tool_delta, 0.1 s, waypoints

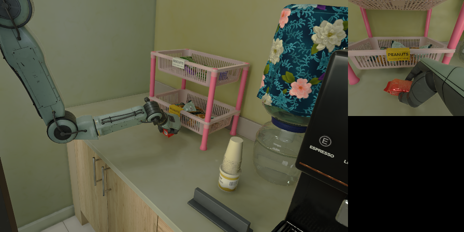R 6 576 1126, -19 82 54, 92 -4 38, 14, tips 20 32 149, 20 80 151, 8 52 87, -13 49 77. Base. Camera 632, 3 40 91, 100 -8 0

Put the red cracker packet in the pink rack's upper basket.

R506481480500500500496t500503500i500497500m500500500r500500501 B500500499
